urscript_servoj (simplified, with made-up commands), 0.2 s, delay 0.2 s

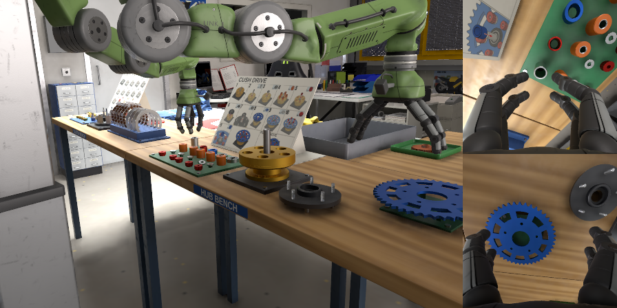R joints 27 -1 76 28 134 129 17, 506 -412 1002, 0 -1 -100, 0 100 -1, 126, tips 18 -85 140, 18 85 140, -18 85 140, -18 -85 140. L joints 18 34 23 38 39 -116 39, 616 373 934, 0 0 -100, -95 -31 0, 36, tips 18 26 147, 18 -26 147, -18 -26 147, -18 26 147. Torso joints 813. Base. Camera -272 -695 1183, 70 67 -25, 69 -72 -3
right: servoj([0.4667, -0.0240, 1.3325, 0.4870, 2.3309, 2.2441, 0.2983])
right: rq_move(0)
right: set_thumb([0.018, -0.085, 0.140])
right: set_index([0.018, 0.085, 0.140])
right: set_middle([-0.018, 0.085, 0.140])
right: set_ring([-0.018, -0.085, 0.140])
left: servoj([0.3199, 0.5955, 0.4007, 0.6545, 0.6799, -2.0270, 0.6756])
left: rq_move(182)
left: set_thumb([0.018, 0.026, 0.147])
left: set_index([0.018, -0.026, 0.147])
left: set_middle([-0.018, -0.026, 0.147])
left: set_ring([-0.018, 0.026, 0.147])
set_torso([0.813])
set_base([0.000, 0.000, 0.0000])

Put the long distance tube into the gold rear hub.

left: servoj([0.3259, 0.6322, 0.3074, 0.6216, 0.6123, -1.8988, 0.6022])
left: rq_move(181)
set_base([0.000, 0.000, -0.0003])
